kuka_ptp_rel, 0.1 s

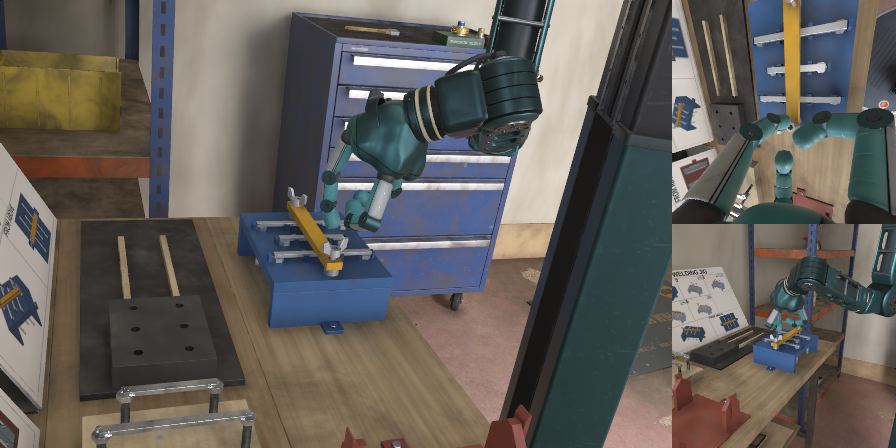R joints -83 -2 117 -67 -101 -112, 274 247 127, 41 -6 -91, -90 13 -42, 9, tips 0 0 152, 17 10 112, -17 10 113. Torso joints 737. Base. Camera 213 987 442, 7 -91 -40, -98 -14 13

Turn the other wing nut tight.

PTP_REL {A1 0.03, A2 -0.24, A3 -0.75, A4 0.19, A5 0.41, A6 0.93}
GRIP(10.1)
